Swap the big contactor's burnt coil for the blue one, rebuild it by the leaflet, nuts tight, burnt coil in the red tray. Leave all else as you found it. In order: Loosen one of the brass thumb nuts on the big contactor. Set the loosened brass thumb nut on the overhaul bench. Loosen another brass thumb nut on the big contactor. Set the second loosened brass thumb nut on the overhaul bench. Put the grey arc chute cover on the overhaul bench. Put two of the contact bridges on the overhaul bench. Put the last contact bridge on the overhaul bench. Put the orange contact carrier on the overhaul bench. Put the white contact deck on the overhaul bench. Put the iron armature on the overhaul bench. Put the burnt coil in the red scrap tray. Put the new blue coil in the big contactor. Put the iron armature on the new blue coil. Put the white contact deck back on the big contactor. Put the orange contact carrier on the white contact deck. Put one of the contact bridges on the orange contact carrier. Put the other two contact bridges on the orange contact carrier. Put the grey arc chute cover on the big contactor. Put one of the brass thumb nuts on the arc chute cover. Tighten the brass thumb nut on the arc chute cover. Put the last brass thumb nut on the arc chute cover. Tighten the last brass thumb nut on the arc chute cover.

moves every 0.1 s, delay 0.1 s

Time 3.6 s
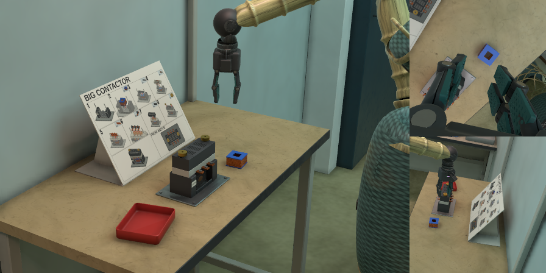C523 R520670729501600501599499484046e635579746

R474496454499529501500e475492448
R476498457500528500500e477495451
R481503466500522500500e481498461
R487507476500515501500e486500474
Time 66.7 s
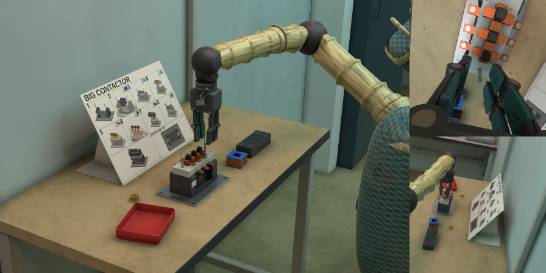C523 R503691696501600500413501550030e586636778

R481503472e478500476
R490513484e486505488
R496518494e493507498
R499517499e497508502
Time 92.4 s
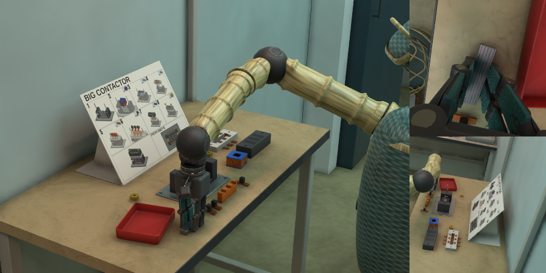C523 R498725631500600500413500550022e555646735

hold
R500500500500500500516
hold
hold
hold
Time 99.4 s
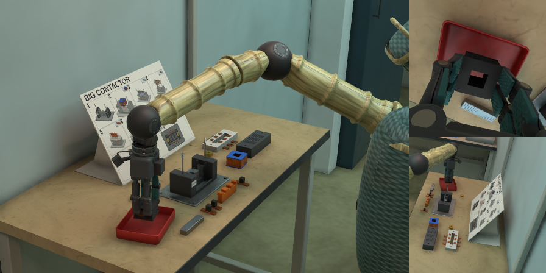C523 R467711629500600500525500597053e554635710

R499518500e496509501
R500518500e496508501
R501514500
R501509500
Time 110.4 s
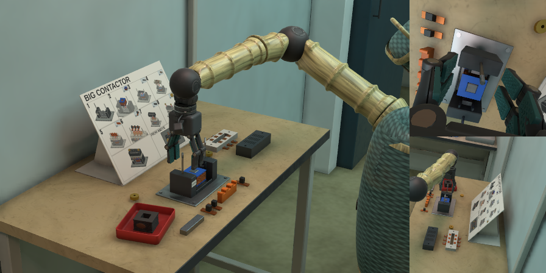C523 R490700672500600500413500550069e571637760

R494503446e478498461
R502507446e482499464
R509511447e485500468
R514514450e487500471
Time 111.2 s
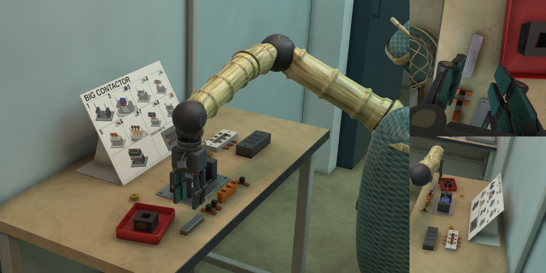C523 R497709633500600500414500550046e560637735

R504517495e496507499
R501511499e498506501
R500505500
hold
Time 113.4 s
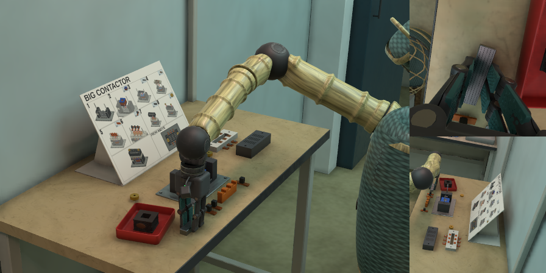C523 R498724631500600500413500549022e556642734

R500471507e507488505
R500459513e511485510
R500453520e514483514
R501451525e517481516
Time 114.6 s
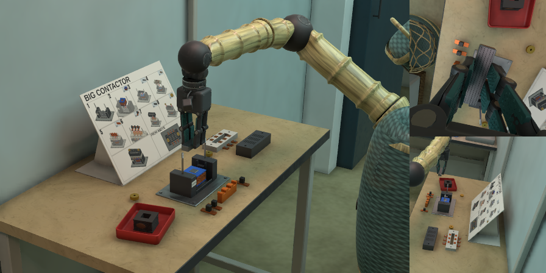C523 R498674661500600500413500549022e575625753

R500487543e517501525
R500503538e513506524
R499523532e509513524
R499537525e505518523
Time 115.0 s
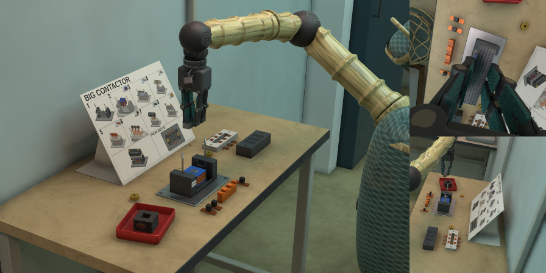C523 R497670681500600500413500549022e583627767

R500548518e501521520
R500552510e498522516
R500550505e495522512
R500545502e495519509
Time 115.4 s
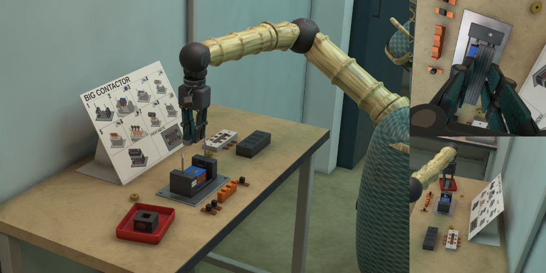C523 R497691688500600500413500549022e582636774

R500532500e497513506
R501519500
R501507499
hold
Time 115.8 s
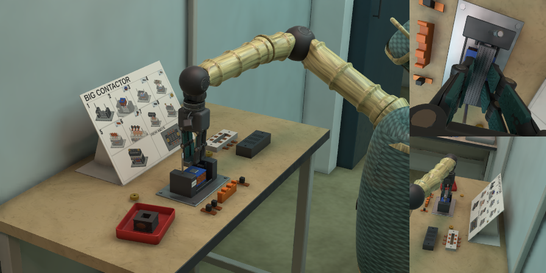C523 R497704689500600500413500549022e581640775

R500499500
hold
hold
R500502500
R500506500
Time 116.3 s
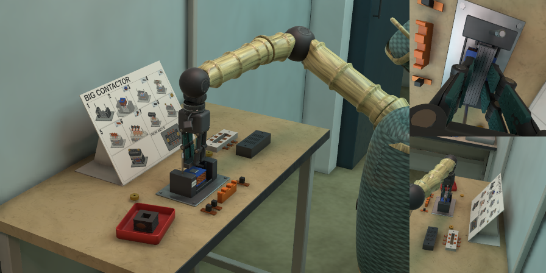C523 R497704689500600500413500549022e581640775

R500510500499500500500
R500513500
R500512500e498508503
R500509500
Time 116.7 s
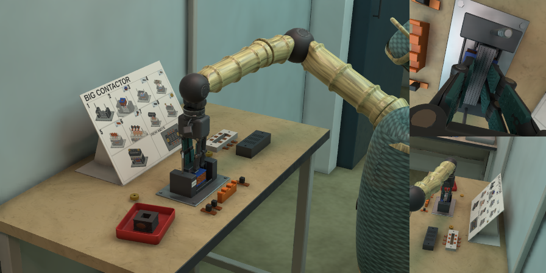C523 R497709689500600500413500549022e580642776

R500505500
hold
hold
R500501500500500500516
hold
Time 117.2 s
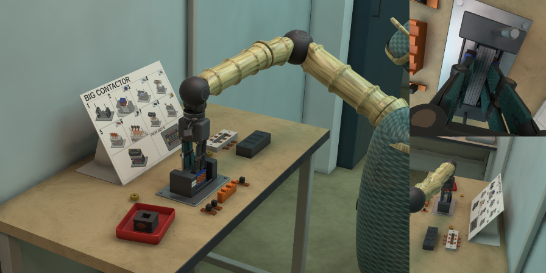C523 R497711689500600499413500549022e580643776

hold
hold
R500498499
R500493499
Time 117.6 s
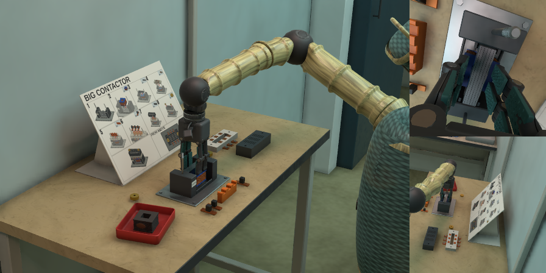C523 R497711689500600500413500549038e580643776

R501488501
R505486506
R510486513e512496511
R518489524e521499521
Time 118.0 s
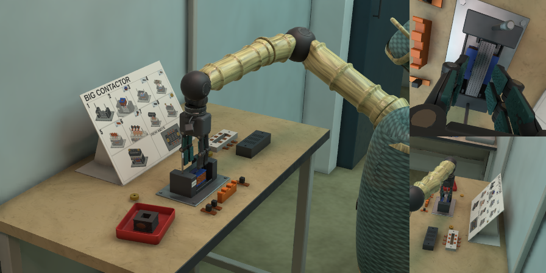C523 R499705692500600500413500550038e583641778

R524492535500500500536e530500529
R528495542e536502533
R527497546e538504533
R524500548e538507531
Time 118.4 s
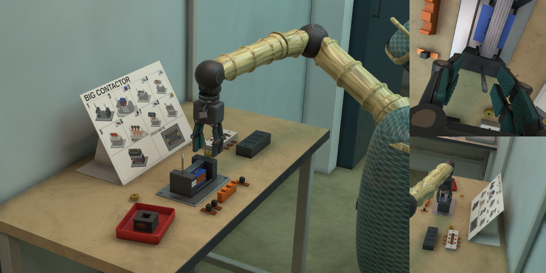C523 R510703709499600499413500549075e598642792

R521500549e537509529
R518501551e536510527
R515502552e535511525
R510503552e532512522
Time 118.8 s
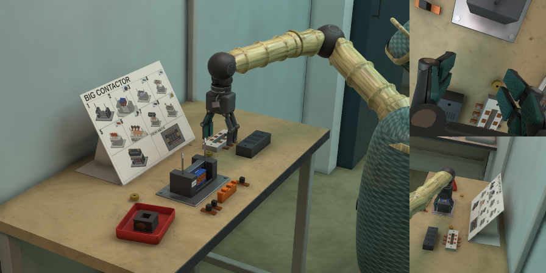C523 R518703728500600499413500549074e610645802

R507504553e529512519
R504505553e526512516
R501506552e522512513
R498508551e518512511
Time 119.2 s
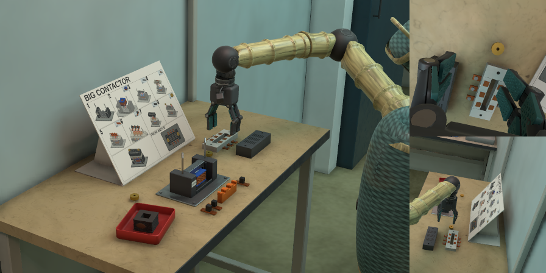C523 R520705751500600499413500549074e624650811

R495510547e513512509
R495512535
R496514522
R498514510
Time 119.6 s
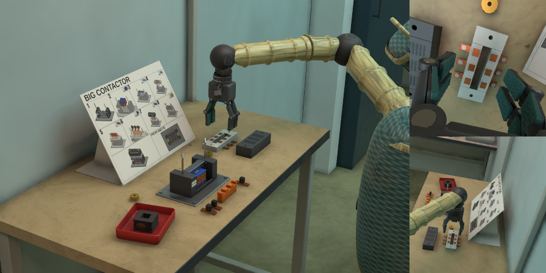C523 R518710769500600499413501549074e630655815

R500513502
R500508500
hold
R500500499
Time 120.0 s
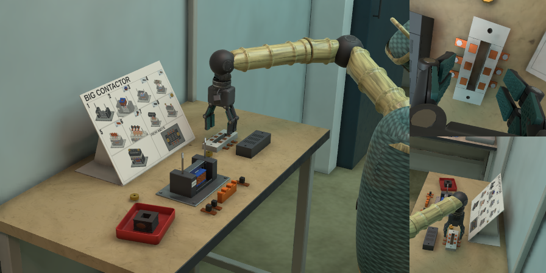C523 R518714771500600499413500549074e630657815

hold
hold
hold
R500499499
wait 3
R499504499
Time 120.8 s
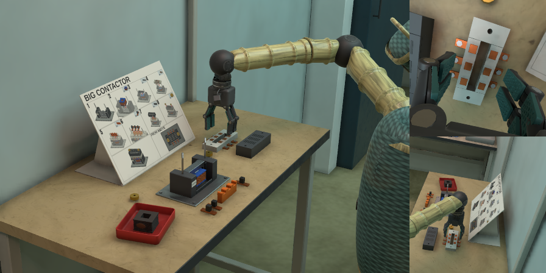C523 R518714771500600500413500549074e630657815

R499510499
R500515499e498508502
R500517499e498509502
R500516499e499508502
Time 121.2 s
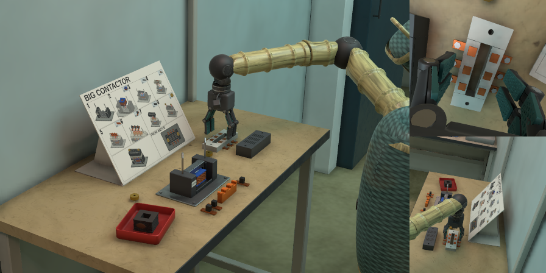C523 R518720771500600500413500549074e630660816

R500512499
R500506500
hold
hold
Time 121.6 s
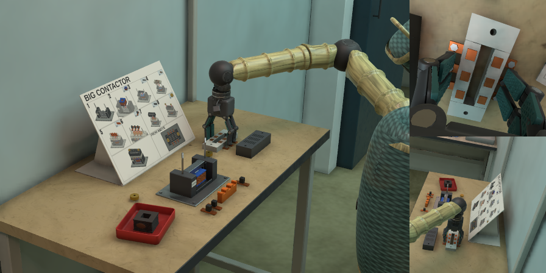C523 R518724771500600500413500549074e629661816

R500499499
R500499499501500500472
hold
hold
hold
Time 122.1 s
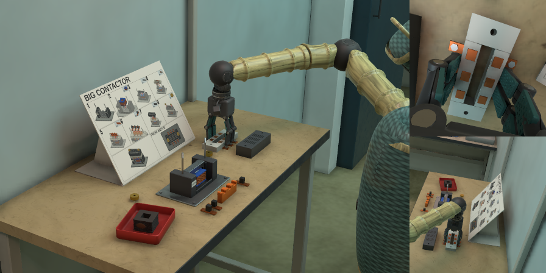C523 R518724771500600500413500549058e629661816

R500499499
R500494499
R500486499
R499473495
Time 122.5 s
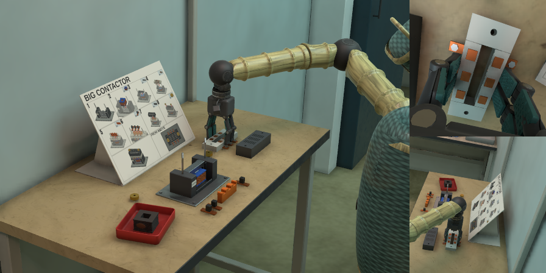C523 R518721770500600500413500549058e629660816

R497462489e496486494
R495458480e490484491
R493459471e485481488
R490462463e480479485
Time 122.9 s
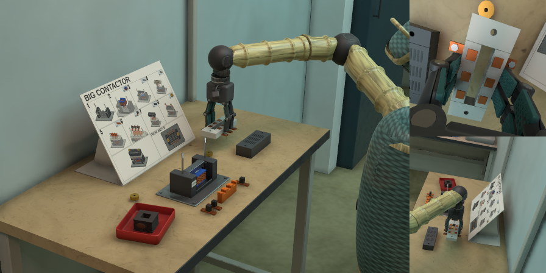C523 R516705763500600500413500550058e626653812

R489466459
R489471457
R489474456e475482480
R488478454e474484479
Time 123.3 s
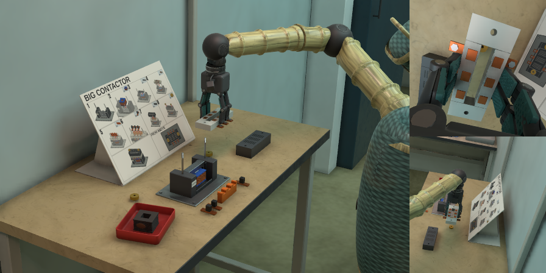C523 R512693747500600501413500550058e618645806

R487480452e472485477
R488481451e473485476
R488483451e474485475
R488485451e474485473
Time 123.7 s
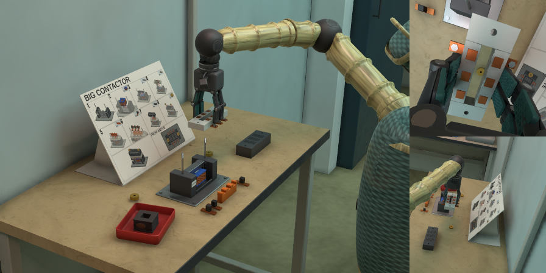C523 R506684724500600501413500550058e603637793

R487487450e473487471
R487490450e473488470
R487492450e473489469
R488494454e475492471
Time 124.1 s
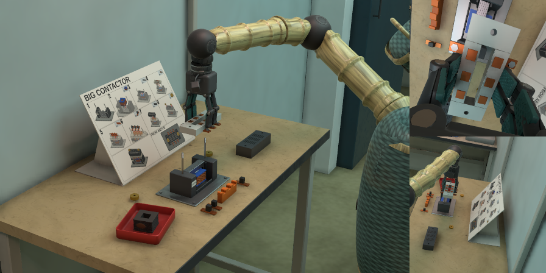C523 R500680702500600501413500550058e591631780

R490499459
R493506472
R496512484
R499514494
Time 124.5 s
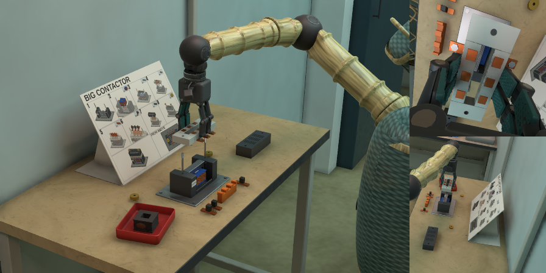C523 R497682689500600501413500550058e585630771

R500513499
R500507500
hold
hold
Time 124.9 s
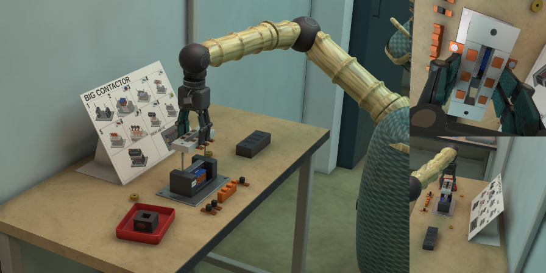C523 R497686689500600500413500550058e584631772

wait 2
R501503500e499506504
R502507501499500500500e499508505
R501510501
R500508500
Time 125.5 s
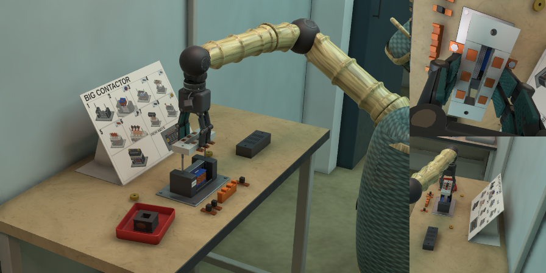C523 R497689689500600499413500550058e584634773

R500505499
hold
hold
hold
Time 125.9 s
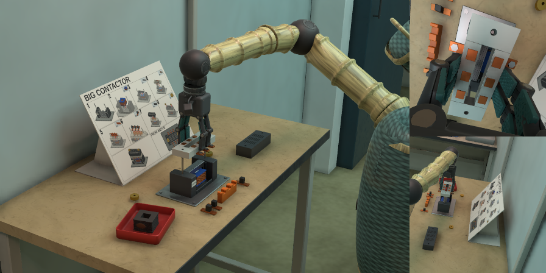C523 R497691689500600499413500550058e583634773

R500502500
R500508500
R500516500
R500521500e496511504
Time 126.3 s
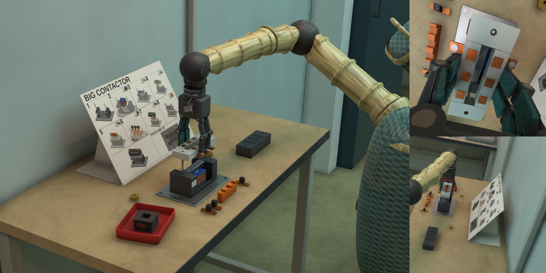C523 R497694689500600499413500550058e583634774

R501524499e495513504
R500524500e496511504
R500517500e497507502
R501511500e498504501
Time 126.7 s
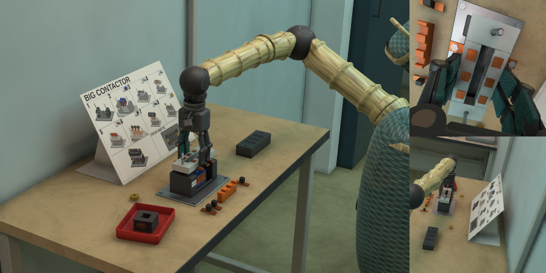C523 R497705689500600500413500550058e581640775

Re499502500
R500501499
hold
hold
R500502500500500500516
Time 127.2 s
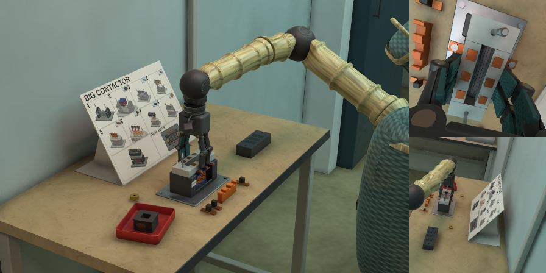C523 R497706689500600500413500550058e581640775

hold
hold
hold
R500496499
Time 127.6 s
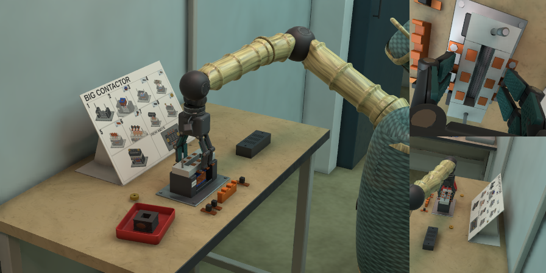C523 R497706689500600500413500550074e581640775

R500492499
R502487499
R504483498
R511482493e505492500
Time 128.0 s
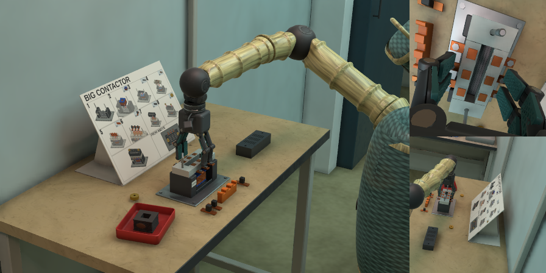C523 R498702689500600500413500550074e582637775

R522484487e507491501
R532490481500500500472e509489502
R539496477e509490502
R539506477e506493501
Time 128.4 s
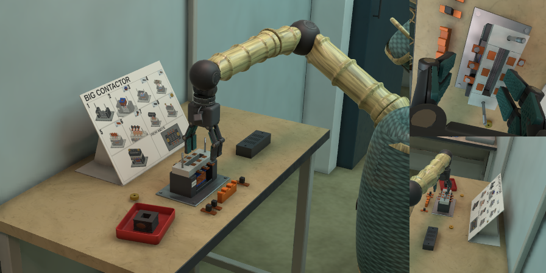C523 R506697684499600500413500550071e585634775

R534515480e503498501
R525522485
R515528491
R507526496
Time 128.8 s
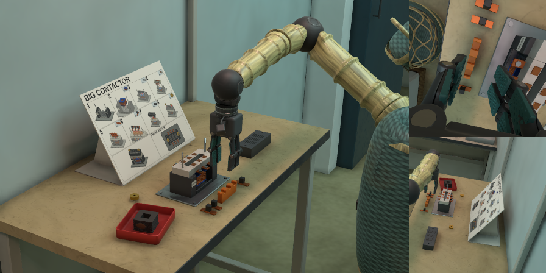C523 R522704675499600500413499550046e586633776

R502519499e494510501
R500510499
R500504500
hold
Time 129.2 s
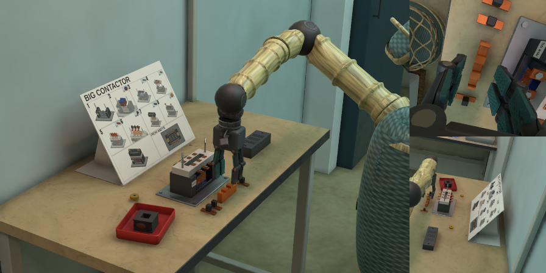C523 R523711675500600500413500550046e585635776

hold
hold
R499504499500499499486
R500509499
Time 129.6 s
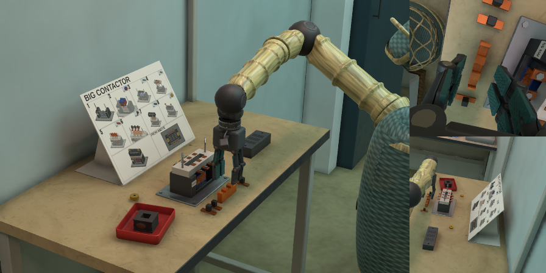C523 R523711675500600500413500549046e585636776

R500515499
R500517499e495508500
R499515499e495508500
R499511500e497505500
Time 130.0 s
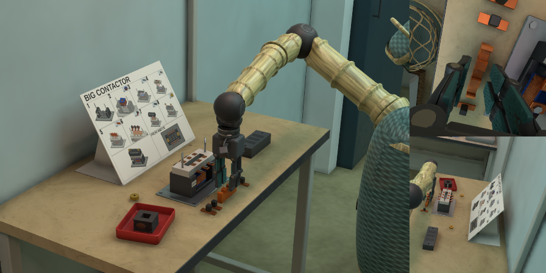C523 R522718674501600500413501549032e583639776

R501506500e498503500
hold
hold
hold
R500499499500500500475
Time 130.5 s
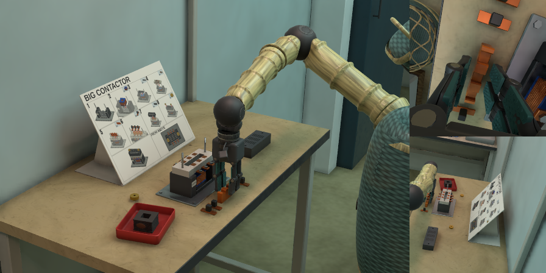C523 R523720674501600500413501549032e582640776

hold
R500500500
hold
R500497500
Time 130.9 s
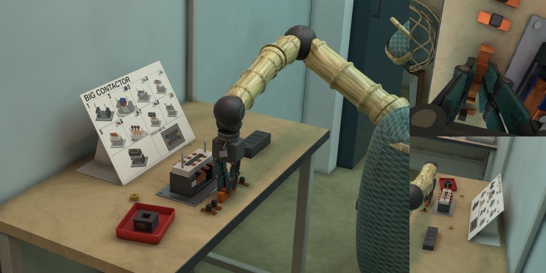C523 R523719674501600500413501549015e582639776

R500491500
R497481501
R492471504e506491499
R485462508e506490499
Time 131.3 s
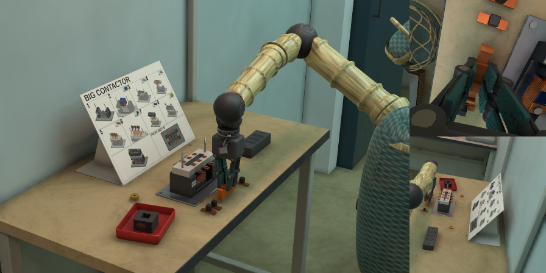C523 R522716674501600500413501549015e583637776

R480458512e506489498
R476456514e505488496
R474457515e503489494
R472460516e500491493
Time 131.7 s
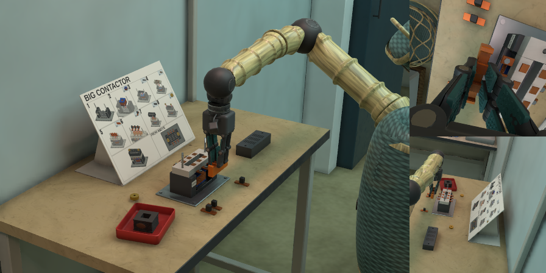C523 R512696680501600499413501549015e586632775

R471466516e498493493
R474477515e496497493
R478491512e496501496
R485508509e495506499
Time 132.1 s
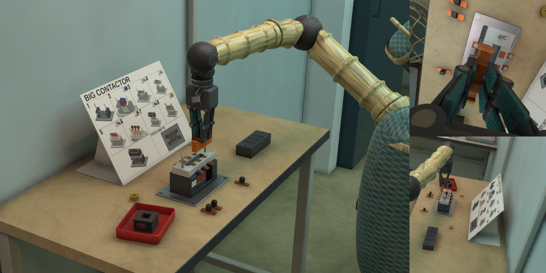C523 R502683686501600499413501549015e585630773

R491522505e495510503
R496526502e495511504
R499520500e497508503
R501512500e499505502
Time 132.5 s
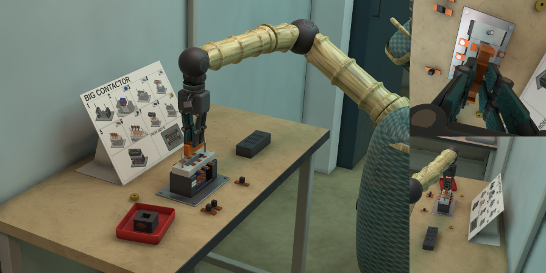C523 R497690689501600500413501549015e583634773

Re500502501
R500501500
hold
hold
R500503499500501501500
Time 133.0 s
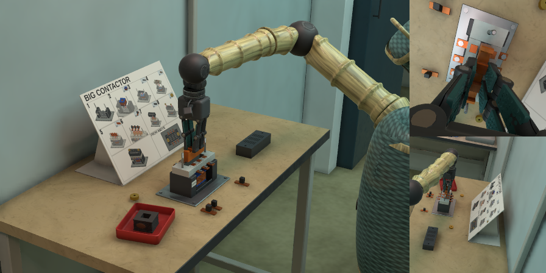C523 R497694689501600500413501549015e583635773

R500507499
R500512500
R500516500e497507502
R500515500e497508503
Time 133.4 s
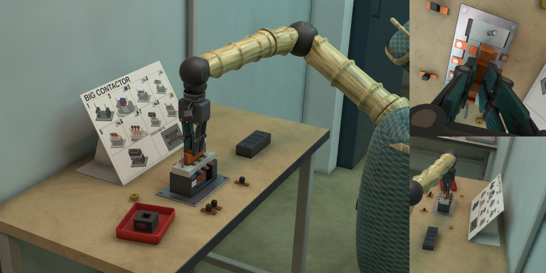C523 R497698689500600500413500550015e582637774

R500511500e498506502
R500506500e499503501
Re499501500
hold
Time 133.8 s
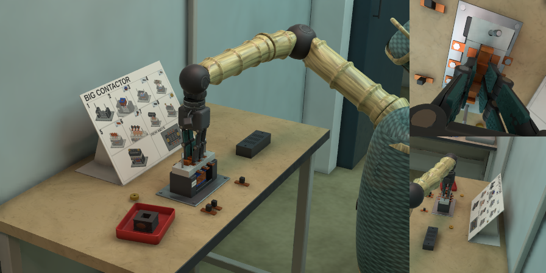C523 R497702689500600500413500550015e582638775

hold
R500502500500501500517
hold
hold
